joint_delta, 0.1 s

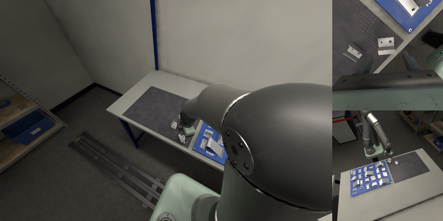R joints -76 14 -38 130 13 39 74, 314 240 85, 1 0 -100, -72 -70 0, 72. Torso joints 506. Base. Camera -1 187 660, 56 30 -77, 47 -88 0

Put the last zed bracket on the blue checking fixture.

R503510512499516492491500 B500500500
